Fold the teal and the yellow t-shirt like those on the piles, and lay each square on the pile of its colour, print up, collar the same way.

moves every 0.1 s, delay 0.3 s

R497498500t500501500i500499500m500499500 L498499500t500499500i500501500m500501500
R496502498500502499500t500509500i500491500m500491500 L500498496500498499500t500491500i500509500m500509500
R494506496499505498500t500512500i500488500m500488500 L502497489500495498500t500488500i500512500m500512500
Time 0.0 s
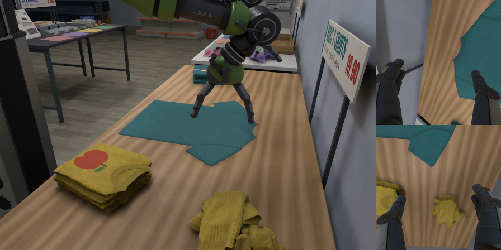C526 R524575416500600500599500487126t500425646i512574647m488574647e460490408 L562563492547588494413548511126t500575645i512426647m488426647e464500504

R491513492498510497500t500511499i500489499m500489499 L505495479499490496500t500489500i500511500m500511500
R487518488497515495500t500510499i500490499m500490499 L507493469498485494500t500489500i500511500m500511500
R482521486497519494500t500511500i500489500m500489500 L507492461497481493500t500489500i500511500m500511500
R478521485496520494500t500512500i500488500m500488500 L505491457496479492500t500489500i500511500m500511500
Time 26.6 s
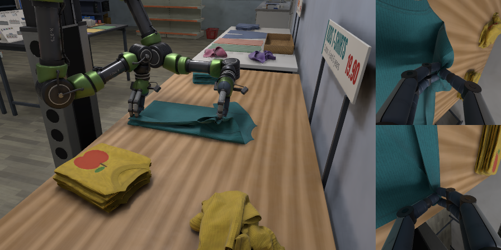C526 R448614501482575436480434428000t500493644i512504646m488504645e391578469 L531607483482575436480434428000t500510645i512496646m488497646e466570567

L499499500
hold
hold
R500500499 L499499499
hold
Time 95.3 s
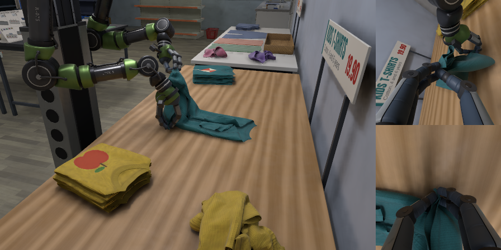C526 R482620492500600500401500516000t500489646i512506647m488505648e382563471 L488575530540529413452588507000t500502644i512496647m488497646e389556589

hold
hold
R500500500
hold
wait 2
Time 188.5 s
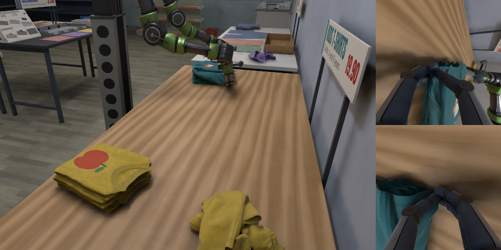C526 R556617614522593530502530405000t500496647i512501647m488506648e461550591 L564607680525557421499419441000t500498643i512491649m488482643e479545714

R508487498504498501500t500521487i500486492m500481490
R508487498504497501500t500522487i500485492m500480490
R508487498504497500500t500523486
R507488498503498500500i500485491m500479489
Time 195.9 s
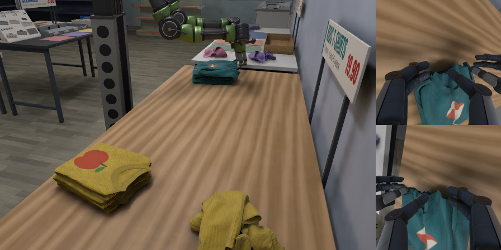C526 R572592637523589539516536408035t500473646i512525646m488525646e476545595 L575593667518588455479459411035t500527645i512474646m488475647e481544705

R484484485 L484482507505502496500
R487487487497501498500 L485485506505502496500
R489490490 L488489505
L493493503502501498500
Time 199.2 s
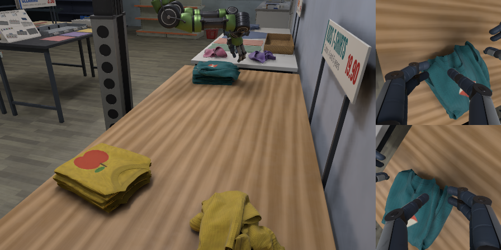C526 R566587632521592533556516419035t500473646i512525646m488525646e478530596 L565587672517592464449476417035t500527645i512474646m488475647e479532705

R501506507497478496500 L495506501501515498500
R501505508497478496500 L495506501501515498500
R501505507497478496500 L495506500501514498500
R500505507497479496500 L495505500501514498500
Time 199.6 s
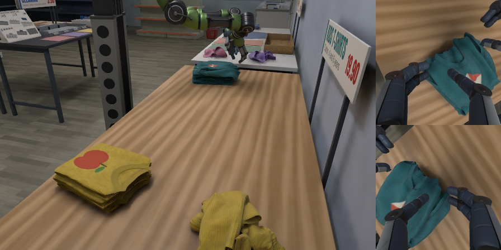C526 R567589635517593533575510434035t500473646i512525646m488525646e485526598 L564589672512592463436479426035t500527645i512474646m488475647e483531705

R500505506497481497500 L495505501501512499500
R500503505498485498500 L496504501501509499500
L498502500500506500500
R499500501499496499500 L498500500500503500500
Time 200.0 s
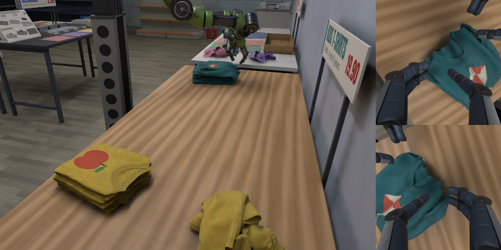C526 R568591637513593534589505454035t500473646i512525646m488525646e492522600 L563591672508592462425481437035t500527645i512474646m488475647e486529704

hold
hold
hold
hold
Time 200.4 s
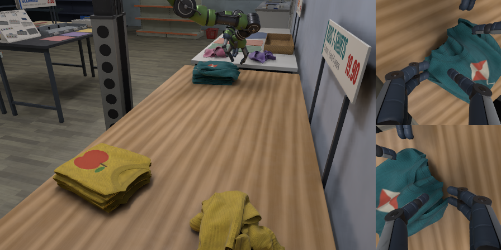C526 R568592638511594534592503461035t500473646i512525646m488525646e494520601 L562592672506592462421481441035t500527645i512474646m488475647e487528704

R499502500500499500500 L499502500499500500500
R499505500500498499500 L499506501498500500500
R499510501500496499500 L499510502496501500500
R498513502500495499500 L499513503494501500500
R498515503499495499500 L499515504493502500500
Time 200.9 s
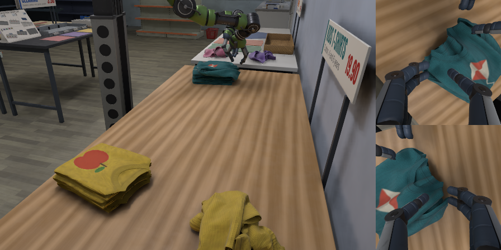C526 R568592638511594534592503462035t500473646i512525646m488525646e494520602 L562592672506592462421481441035t500527645i512474646m488475647e487528704

R497515503499495499500 L499517505492502500500
R497516502499494498500 L499517505492502500500
R497515502500494498500 L498516504493502500500
R497513501500495499500 L498513503494501500500
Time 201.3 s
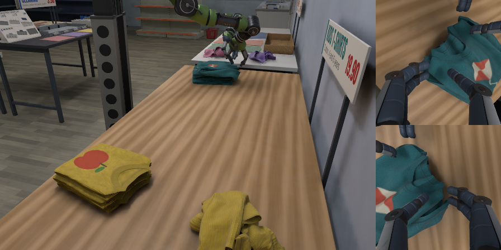C526 R567597639510594534594502466035t500473646i512525646m488525646e497518603 L562597673505589456421477444035t500527645i512474646m488475647e490527706

R497509501500496499500 L498510502496501500500
R498505500
L498502501
L498500500499500500500
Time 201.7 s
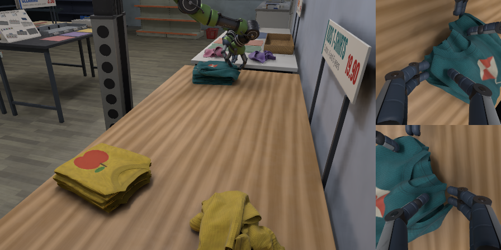C526 R567602640509594534596500472035t500473646i512525646m488525646e500515604 L562602674504586448420472448035t500527645i512474646m488475647e495524708

hold
hold
hold
hold
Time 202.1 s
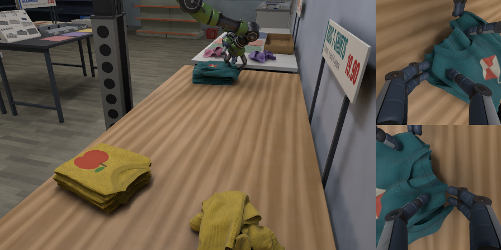C526 R567603640509593534596500474035t500473646i512525646m488525646e501514604 L562604675504585447419471448035t500527645i512474646m488475647e496523708

hold
R498498500 L499498499
Rt500501500
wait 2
R498500499t500504500i500496500m500496500 L499500499t500496500i500504500m500505499
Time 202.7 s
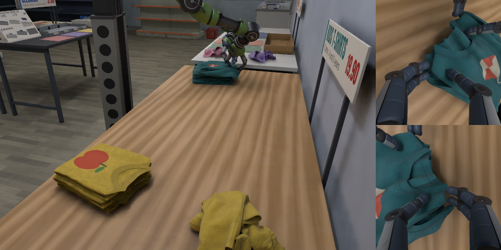C526 R567603640509594534596500474035t500473646i512525646m488525646e500515604 L562603675504584447419471448035t500527645i512474646m488475647e496523708

R498502499t500505500m500495500 L498502499t500495500i500505500m500506499
R497502499t500505500i500496500m500495500 L497501499t500495500m500506500
R495501500t500505500i500496500m500495500 L496500498t500495500i500505500m500505500
R494499501t500505500i500496500m500495500 L495498498t500495500i500505500m500505500
R494499501t500505500i500496500m500495500 L495498497t500495500i500505500m500505500
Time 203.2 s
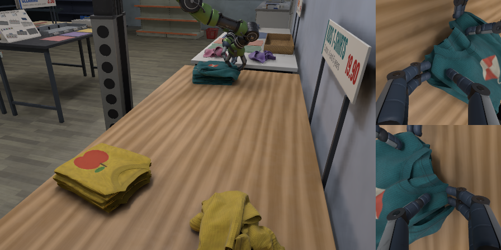C526 R567604640509594534596500474027t500478646i512522646m488521646e501514604 L562604674504584447419471448026t500522645i512478646m488480646e497523708

R494499501t500505500i500496500m500495500 L495497497t500495500i500505500m500505500
R494500501t500505500i500496500m500495500 L495498497t500495500i500505500m500505500
R494500501t500506500i500496500m500495500 L494498497t500495500i500505500m500505500
R493500501t500506500i500496500m500495500 L494498497t500495500i500505500m500506500
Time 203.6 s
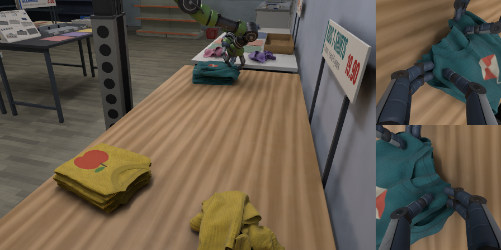C526 R565604640509594534596500474017t500483646i512517646m488516647e499516604 L561604674504584447419471448015t500516645i512484646m488485647e495524708

R493499501t500506500i500496500m500495500 L493498496t500495500i500505500m500502499
R494499501t500506500i500496500m500494500 L494498496t500495500i500505500
Rt500506499i500496500m500494499 Lt500495500i500505500
Rt500506499i500495500m500493499 Lt500495500i500505500
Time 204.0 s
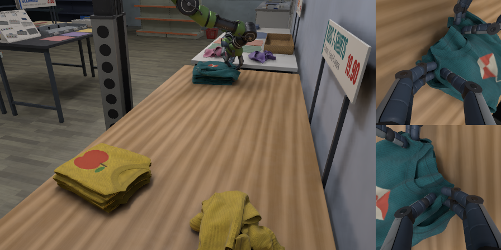C526 R564604640509594534596500474006t500489646i512513646m488511647e496518604 L560603673504585447419471448006t500510646i512489647m488486648e492525707

R497500500t500506500i500495500m500493499 Lt500494500i500506500
Rt500501500i500495500m500498499 Lt500494499i500507499m500503499
Ri500494500 Lt500497499i500504499
Ri500494500 Lt500484491i500514493m500514495
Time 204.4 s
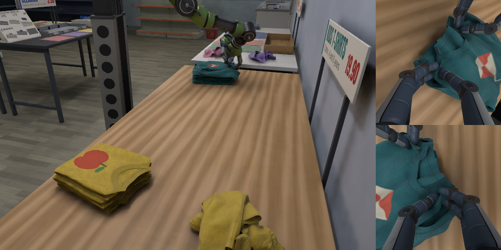C526 R563603641509594534596500474000t500493646i512509647m488509648e495519604 L559603673504585447419471448003t500507647i512492648m488483648e491526707

Ri500494500 Lt500472483i500524487m500524490
Rt500514493i500491495m500488495 Lt500466475i500530482m500530485
Rt500526485i500483489m500478489 Lm500525487
Rt500533477i500477484m500471484 Lt500469477
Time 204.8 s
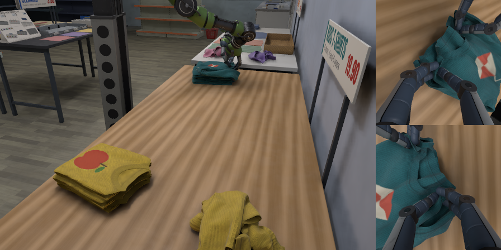C526 R563604641509594534596500474000t500493646i512503648m488509647e495519604 L559603673504584447419471448000t500505646i512492648m488488646e491526707

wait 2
Rt500529479i500480488
hold
R499497499500500498500 L499496499500500498500
R498492498501501496500 L498492498500500495500
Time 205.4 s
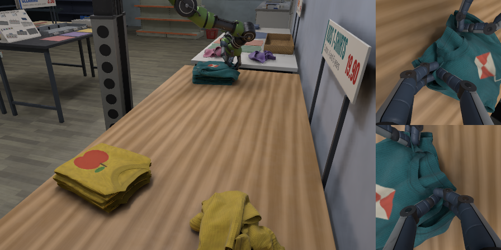C526 R563604641509594534596500474000t500497644i512499644m488509647e495519604 L559603672504584447419471448000t500503645i512492648m488490645e491526707

R497485496502501492500 L496485497500499491500
R495478493503502488500 L494479496500499487500
R492474492503502485500 L492475495499500484500
R491472491503503484500 L491474495499500483500
R490472491503503484500 L491474496500501482500
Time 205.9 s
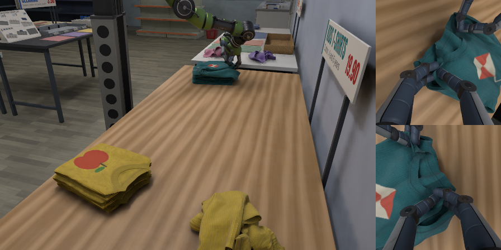C526 R563601640514593535596495473000t500497644i512499644m488509647e487525602 L559600672509584447418476448000t500503645i512492648m488490645e484530706

R491473491504503485500 L491474496500501482500
R489473492504502485500 L490474497500501482500
R486473492504502485500 L487474497500501483500
R482473493503502486500 L484475498501502483500
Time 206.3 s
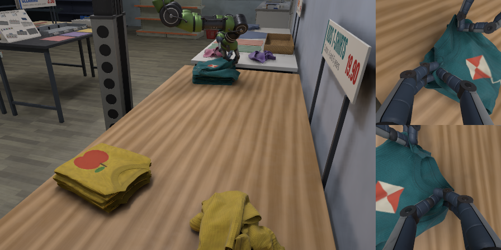C526 R560592637531587537593480470000t500497644i512499644m488509647e472532599 L556592671525581447415492448000t500503645i512492648m488490645e471535705

R478474493503501486500 L480475498501502483500
R475475494503501486500 L478476499502502483500
R472476494502501487500 L476477499502503483500
R471477495502501487500 L475479500503503484500
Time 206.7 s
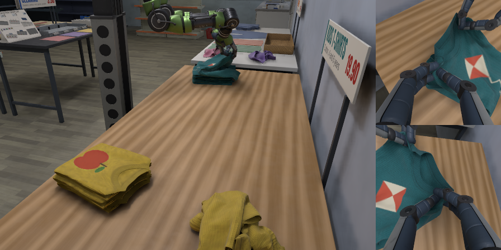C526 R557583635546579540588466466000t500497644i512499644m488509647e459537596 L553584670539575447414509450000t500503645i512492648m488490645e458538705

R470477495502500488500 L475480500503503485500
R473481496502500489500 L477482500503502487500
R478484497501500491500 L481485500502502489500
R485490498 L487490500
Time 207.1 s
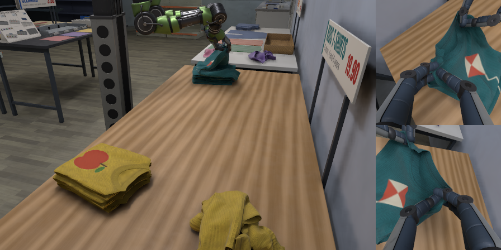C526 R548575633557571541582454465000t500498644i512499644m488509647e443539595 L546576670551568448416527453000t500503645i512493648m488490645e444539704

L493495500501501496500
hold
hold
hold
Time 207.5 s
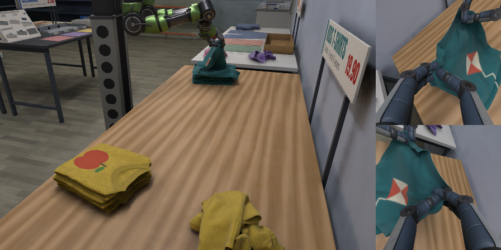C526 R542570632564564542577447464000t500498644i512499644m488509647e435539594 L540572669557563448419537455000t500503645i512493648m488490645e436539704

hold
hold
R498499500
L499500501
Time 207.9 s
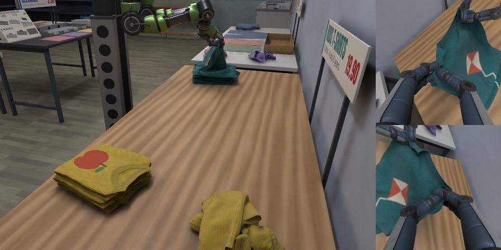C526 R542570632564564542577447464000t500498644i512499644m488509647e434539594 L540572669558563448419538456000t500503645i512493648m488490645e436539704

R499500500
hold
hold
hold
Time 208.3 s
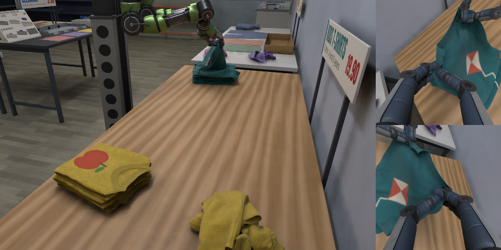C526 R541570632564564542577447464000t500498644i512499644m488509647e434539594 L540572670558563448419538456000t500503645i512493648m488490645e436539704

R493496501500500497500 L494495500500501497500
R487492501500500494500 L488491501502501493500
R478486502500500491500 L479487501503502488500
R471483502499500488500 L472483501505503484500
R465482503498499486500 L466482501506505482500
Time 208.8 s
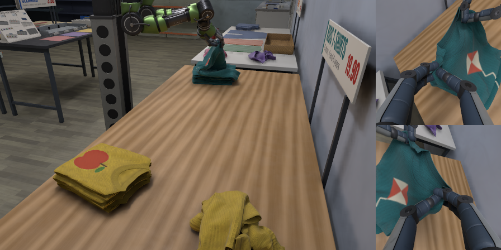C526 R541570632565563542576446464000t500498644i512499644m488509647e432539593 L539571670559562448419539456000t500503645i512493648m488490645e434539704

R461484503498499486500 L463484502508505482500
R458488503497498488500 L460487502509506483500
R455492503496498490500 L457491502510506484500
R453497504495497492500 L455497502511507487500
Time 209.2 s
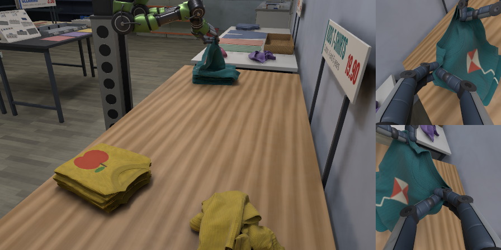C526 R532565633572555542569436465000t500498644i512499644m488509647e417537591 L531566670567555449426555462000t500503644i512493648m488490645e419536704

R451503504495497494500 L453503502512508489500
R451509504495496495500 L453509502512508491500
R451514503495496496500 L453514502512508491500t500470478
R453519503494496497500 L455519502511508492500
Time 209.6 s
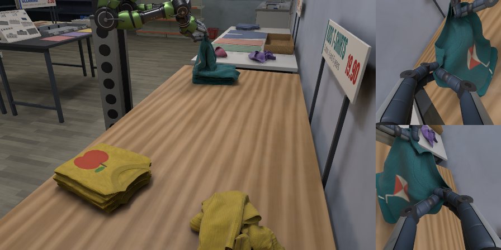C526 R517562634577549541562428470000t500498644i512499644m488509647e400531584 L517563671572549450434571474000t500503644i512493648m488490645e401529706

R455523503494496497500 L457523502511508492500
R457526503494496498500 L460526502511507493500
R459529503494496499500 L463529502511507494500
R462532502494496501500 L466532503511507497500
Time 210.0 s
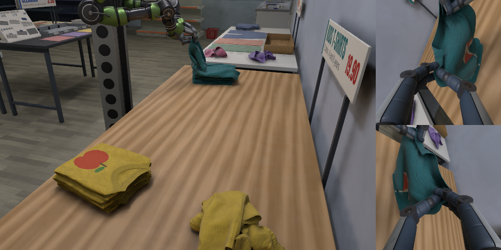C526 R502567635577548542560423477000t500498644i512499644m488509647e390523571 L502568671572548450440579490000t500503644i512493648m488490645e386519712

R465535502494495503500 L469536503511508499500
R469538502494495506500 L473538503511508502500
R473541502493495508500 L477541503511508504500
R478543502493495509500 L482543502511508506500
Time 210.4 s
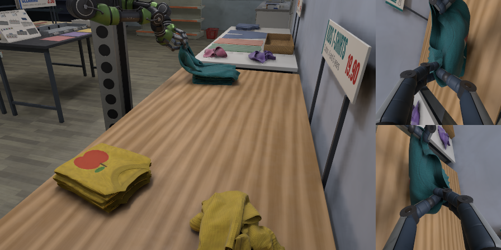C526 R488576636576550542560421485000t500498644i512499644m488509647e393517554 L490578672571550450444583505000t500502644i512493648m488490645e382512727

R482546502493495510500 L488545501511508507500
R487547501493495511500 L493546500511507508500
R490548501493495513500 L497546500511507510500
R494548501493495514500 L499546500511506511500
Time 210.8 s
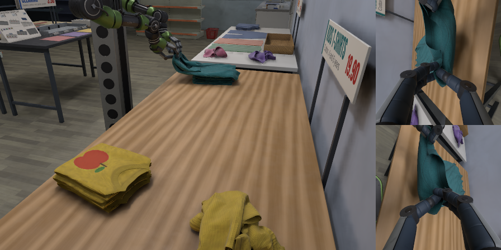C526 R479590636569559542567426494000t500498644i512498644m488509647e401519548 L482591672564559450442579520000t500502644i512493648m488490645e389514738

R496548501492496515500 L500545500511505512500
R498541501493497513500 L501539500510504512500
R499532501494498511500 L501530500508503510500
R500520500 L501518500
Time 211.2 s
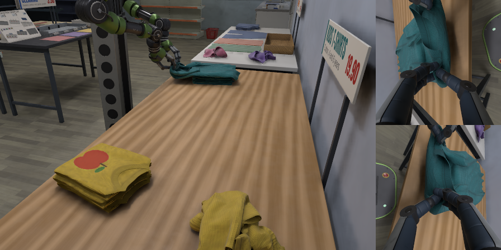C526 R476606636558571540576435503000t500498644i512498644m488508647e403524557 L481607672553571454436569533000t500502644i512493648m488490645e397521734

R500510500498499504500
L499503500501500502500
hold
hold
